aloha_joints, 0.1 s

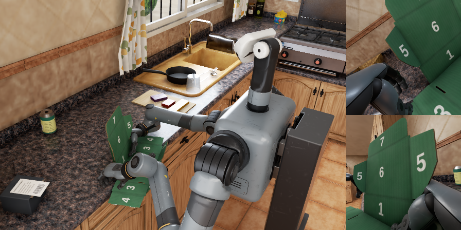R joints 38 15 0 47 99 -77 -46, 625 -74 932, -28 81 -51, 72 53 45, 55, tips 18 12 123, 27 83 124, 6 83 125, -16 83 121. L joints -2 29 -37 124 -15 -70 59, 503 135 954, 23 -8 -97, -96 -15 -22, 31, tips 17 -23 123, 26 -71 125, 6 -71 124, -15 -71 121. Torso joints 747. Base. Camera -200 928 1866, 43 -75 -50, -85 -52 4
[-0.029, 0.499, -0.642, 2.165, -0.260, -1.218, 1.025, 0.33, 0.017, -0.023, 0.123, 0.026, -0.071, 0.125, 0.006, -0.071, 0.124, -0.015, -0.071, 0.121, 0.660, 0.268, -0.008, 0.826, 1.727, -1.341, -0.796, 0.57, 0.018, 0.012, 0.123, 0.027, 0.083, 0.124, 0.006, 0.083, 0.125, -0.016, 0.083, 0.121, 0.747, 0.000, 0.000, 0.000]

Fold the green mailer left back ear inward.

[-0.029, 0.374, -0.772, 2.185, -0.461, -1.455, 1.103, 0.32, 0.017, -0.023, 0.123, 0.026, -0.071, 0.125, 0.006, -0.071, 0.124, -0.015, -0.071, 0.121, 0.663, 0.258, -0.006, 0.789, 1.727, -1.342, -0.821, 0.75, 0.011, -0.005, 0.122, 0.027, 0.083, 0.124, 0.006, 0.083, 0.125, -0.016, 0.083, 0.121, 0.747, 0.000, 0.000, 0.000]
